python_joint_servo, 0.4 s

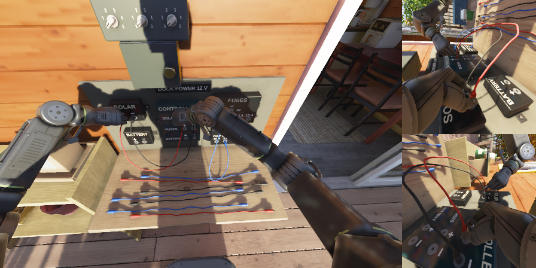R joints 55 17 -53 96 43 -61 -44, 597 45 254, 70 0 -72, 1 100 0, 2, tips 12 28 105, 13 49 106, 6 38 52, -9 36 47, -18 35 42. L joints 37 51 -20 95 85 -65 -87, 597 286 265, 69 0 -72, 0 100 0, 3, tips 13 -28 104, 14 -48 106, 6 -38 52, -8 -36 47, -18 -35 43. Torso joints 687. Base. Camera 135 -3 654, 70 -4 -72, -6 -100 0
right.servo_j([0.957, 0.292, -0.923, 1.681, 0.752, -1.066, -0.768])
right.gripper.move(0.002)
right.move_thumb(0.012, 0.028, 0.105)
right.move_index(0.013, 0.049, 0.106)
right.move_middle(0.006, 0.038, 0.052)
right.move_ring(-0.009, 0.036, 0.047)
right.move_little(-0.018, 0.035, 0.042)
left.servo_j([0.652, 0.885, -0.345, 1.662, 1.481, -1.137, -1.527])
left.gripper.move(0.003)
left.move_thumb(0.013, -0.028, 0.104)
left.move_index(0.014, -0.048, 0.106)
left.move_middle(0.006, -0.038, 0.052)
left.move_ring(-0.008, -0.036, 0.047)
left.move_little(-0.018, -0.035, 0.043)
torso.move(0.687)
base.move(0.000, 0.000, 0.000)

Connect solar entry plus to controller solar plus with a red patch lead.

right.servo_j([0.967, 0.286, -0.922, 1.649, 0.766, -1.053, -0.787])
right.gripper.move(0.000)
right.move_thumb(0.013, 0.040, 0.101)
right.move_index(0.015, 0.037, 0.102)
right.move_ring(-0.009, 0.036, 0.046)
right.move_little(-0.018, 0.034, 0.043)
left.servo_j([0.677, 0.865, -0.358, 1.629, 1.475, -1.144, -1.539])
left.gripper.move(0.000)
left.move_thumb(0.015, -0.038, 0.101)
left.move_index(0.015, -0.038, 0.102)
left.move_ring(-0.009, -0.036, 0.047)
